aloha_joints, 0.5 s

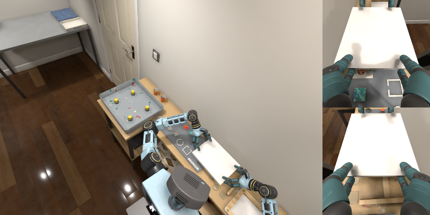R joints 81 51 -71 101 -62 70 -136, 477 -71 129, -3 70 -71, 100 4 0, 100, tips 19 -58 131, 19 58 131, -19 59 131, -19 -58 131. L joints 51 58 -32 103 -69 87 -138, 467 180 131, 3 -71 -70, -100 -4 0, 100, tips 19 58 131, 19 -58 131, -19 -58 131, -19 58 131. Torso joints 602. Base. Camera -118 -17 1174, 39 46 -79, 82 -56 8
[0.892, 1.008, -0.564, 1.805, -1.211, 1.519, -2.407, 0.89, 0.019, 0.058, 0.131, 0.019, -0.058, 0.131, -0.019, -0.058, 0.131, -0.019, 0.058, 0.131, 1.415, 0.882, -1.234, 1.755, -1.088, 1.229, -2.368, 0.90, 0.019, -0.058, 0.131, 0.019, 0.058, 0.131, -0.019, 0.059, 0.131, -0.019, -0.058, 0.131, 0.602, 0.000, 0.000, 0.000]

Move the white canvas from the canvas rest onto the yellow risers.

[0.874, 1.103, -0.489, 1.608, -1.107, 1.680, -2.650, 0.89, 0.019, 0.058, 0.131, 0.019, -0.058, 0.131, -0.019, -0.058, 0.132, -0.019, 0.056, 0.132, 1.463, 0.654, -1.285, 1.754, -1.225, 1.100, -2.119, 0.89, 0.019, -0.058, 0.131, 0.019, 0.058, 0.131, -0.019, 0.057, 0.132, -0.019, -0.057, 0.131, 0.602, 0.000, 0.000, 0.000]
